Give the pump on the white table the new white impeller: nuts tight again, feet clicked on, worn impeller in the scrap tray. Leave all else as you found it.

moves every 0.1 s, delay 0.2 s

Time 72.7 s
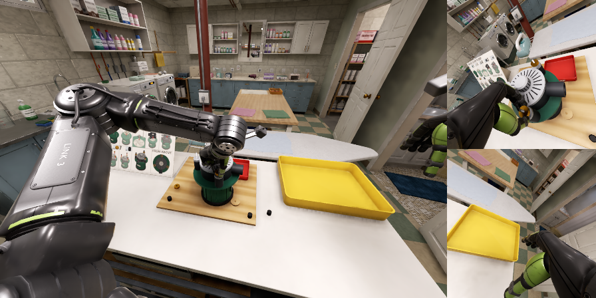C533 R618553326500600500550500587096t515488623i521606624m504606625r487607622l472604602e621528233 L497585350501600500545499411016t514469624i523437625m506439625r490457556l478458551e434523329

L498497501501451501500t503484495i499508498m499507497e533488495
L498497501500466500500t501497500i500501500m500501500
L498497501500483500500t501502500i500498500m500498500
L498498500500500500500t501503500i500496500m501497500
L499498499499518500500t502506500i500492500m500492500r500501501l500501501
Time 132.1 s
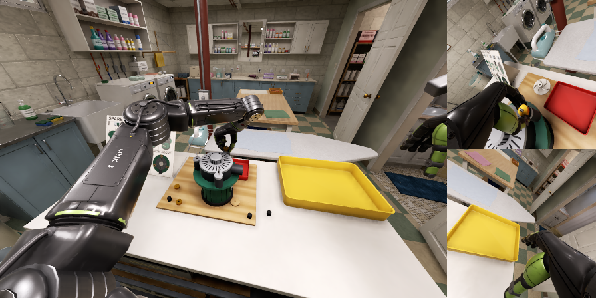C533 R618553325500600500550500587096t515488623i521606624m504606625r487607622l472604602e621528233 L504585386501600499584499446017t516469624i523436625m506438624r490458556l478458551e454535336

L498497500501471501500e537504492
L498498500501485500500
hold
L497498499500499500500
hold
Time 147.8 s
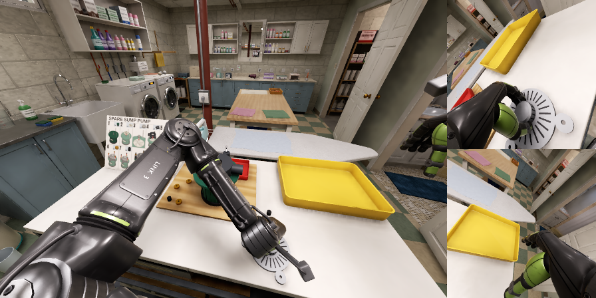C533 R618553326500600500550500587096t515488623i521606624m504606625r487607622l472604602e620528233 L540633312499600501432500427042t515483625i524425625m506426625r490457556l478458551e471547336

L499493500t500507500i500493500m500492500l501503505
L498485500500498500500t500504500m500496500r500501507l500501503
L496472503500489500500l501501505e499481497
L493462508500480499500t500499500r500500504e497475496
L487456515500473499500l501501504e492474495
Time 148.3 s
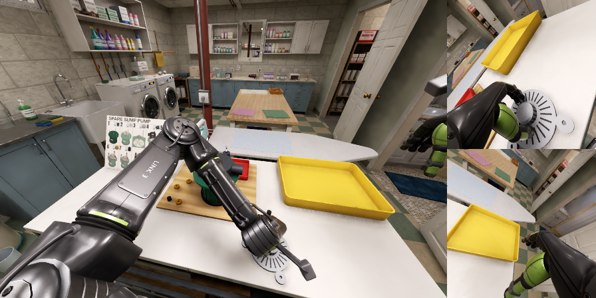C533 R618553325500600500550500587096t515488623i521606624m504606625r487607622l472604602e620528233 L540631312499600501432500426060t515491625i524416625m506415625r490459560l478460554e471545336

L481455521500469500500r500500502l500500502e487474495
L477456526500467500500e484475495
L475458530500466500500
L473462532500467500500
L472464533500467500500
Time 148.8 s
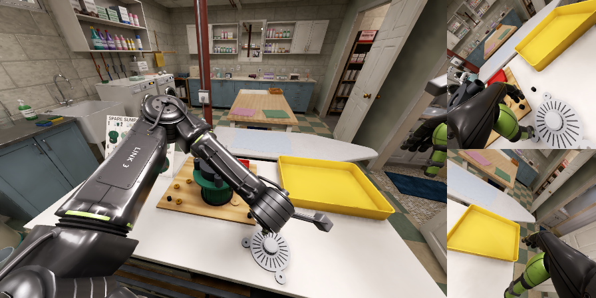C533 R618553325500600500550500587096t515488623i521606624m504606625r487607622l472604602e620528233 L534609320500600500471500404059t515490625i524416625m506416625r490460565l479461559e465530334

L471466534500466500500
L469468535500468500500e483482492
L468471537500476500500e478479490
L468473538501485500500e473487492
L467476538500493501500
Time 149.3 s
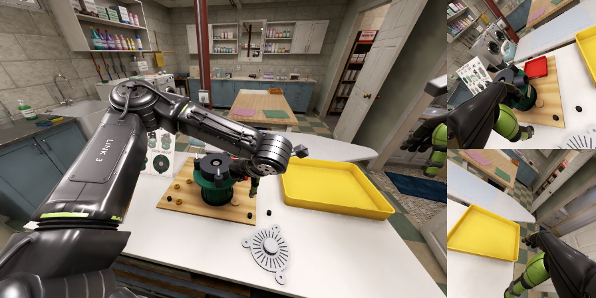C533 R618553325500600500550500587096t515488623i521606624m504606625r487607622l472604602e621528233 L518588340501600499539499408059t515490625i524416625m506416625r490460566l479461560e454522331

L467480538
L468485537
L472490533
L480494522
L488497513
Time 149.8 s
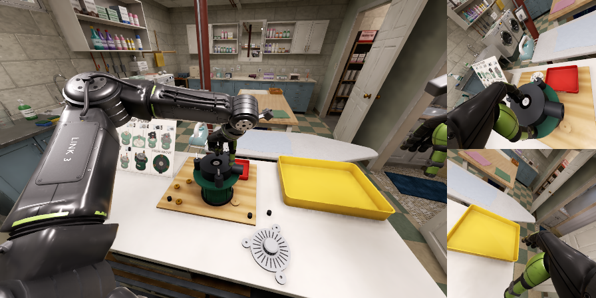C533 R618553325500600500550500587096t515488623i521606624m504606625r487607622l472604602e621528233 L500576361500600499551499414059t515490625i524416625m506416625r490460566l479461560e437520328

L495498505
hold
L500499499
hold
hold
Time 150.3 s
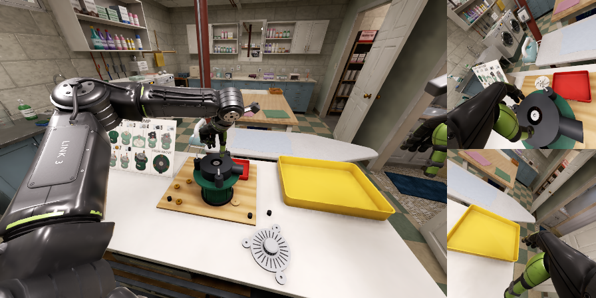C533 R618553325500600500550500587096t515488623i521606624m504606625r487607622l472604602e621528233 L494575369500600500551500414059t515490625i524416625m506416625r490460566l479461560e432522328

hold
Lt500501500i500498500
Lt500512500i500486497m500492499r500501505l500500501
Lt498528495i499469491m500477495r498491529l501501514
Lt499538487i497464486m499467490r496457547l497480540
Lt499533483i497470485m498464485r496418534l492438539
Lm498476488r498421508l488417509
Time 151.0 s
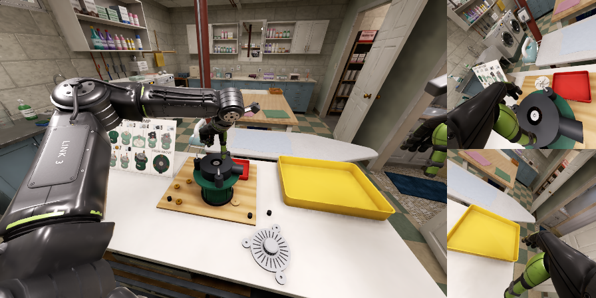C533 R618553325500600500550500587096t515488623i521606624m504606625r487607622l472604602e621528233 L494575369500600500551500414096t514510623i523393620m506400623r489457586l479463569e432522328

Lt501508492m499488492r501452490l494439486
Li500498498r502483491l499472481
Li500499499l501491490
L499501499e501498499
L500506498501500500500
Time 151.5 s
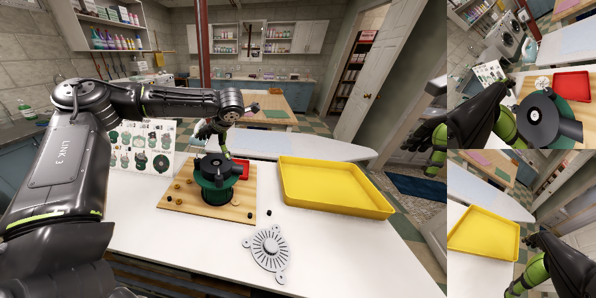C533 R618553325500600500550500587096t515488623i521606624m504606625r487607622l472604602e621528233 L495575369500600500551500414096t515536606i521371607m504370608r487370605l469377586e432522328

L500511498502500500500
L500518498503500501500
L500522498
L501522498502501501500
L500521499502500501500
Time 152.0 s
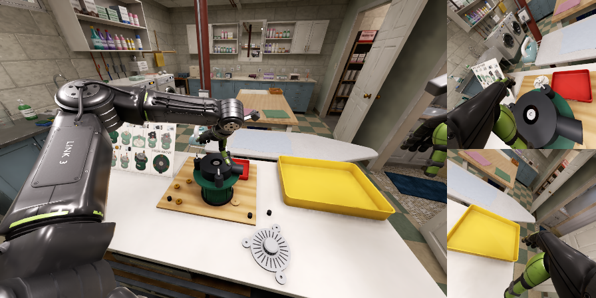C533 R618552325500600500550500587096t515488623i521606624m504606625r487607622l472604602e621528233 L495582368499600503551503414096t515537606i521370607m504370608r488369604l470377586e433523328

L499520499e505506504
L499518499
L499513499
L500507498
L500502499
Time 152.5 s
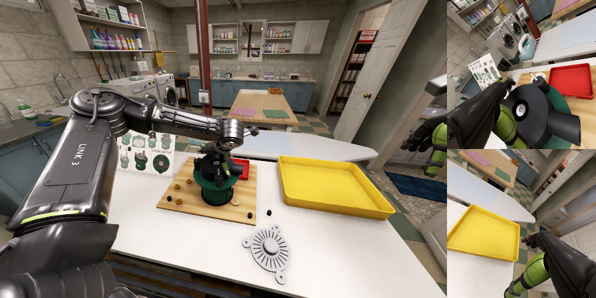C533 R618552325500600500550500587096t515488623i521606624m504606625r487607622l472604602e621528233 L495593368498600504551505414096t515537606i521370607m504370608r488369604l470377586e435527331

hold
hold
Li500512510m500512510r500512510l502511511
hold
Li500513509m500512509r500512509l501512510
L499500499t500498501i500502501m500501501l500504503
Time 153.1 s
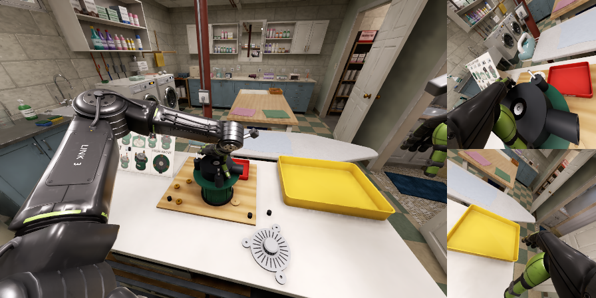C533 R618552326500600500550500587096t515488623i521606624m504606625r487607622l472604602e621528233 L495594369498600504551505414096t515537606i521373609m504372610r488372607l471379589e435528331

Lt500494504i500502500m500499498r500502501l500497498
Li500503501m500500498
Lt500492506i500506503m500503501l500496497
Lt500495504i500505503
Lt500495504m500503501
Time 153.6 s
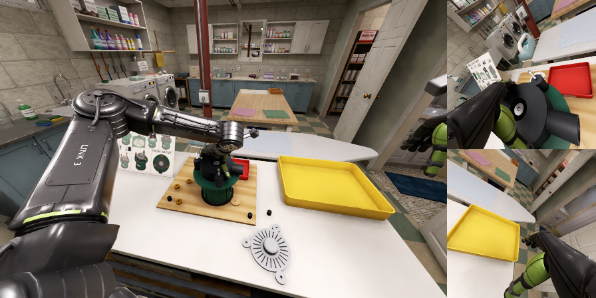C533 R618552326500600500550500587096t515488623i521606624m504606625r487607622l472604602e621528233 L495594369498600504551505414096t515535607i521378614m504378615r488382615l472389597e435528331

Lt500494504i499506503
Lt500493504i499507503m500504501l500501500
Lt500492505i499507504m500504502
hold
Lt500491506i500508504
Lt500490505i500510504m500505502l499498499
Lt500491505i500511505m500507503r500502501
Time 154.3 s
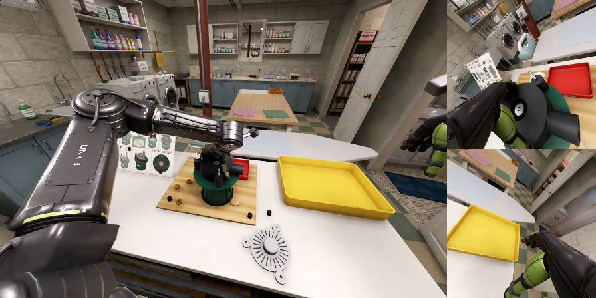C533 R618552326500600500550500587096t515488623i521606624m504606625r487607622l472604602e621528233 L495594369498600504551504414096t515531611i521379615m504379616r488382615l473391599e435528331

Lt500491504i499514506m500509504l499501500
Lt500493504i499516507m501511504
L500499498i499516507r500502501
L500497498t500492504i499517507r500502501
L500492498
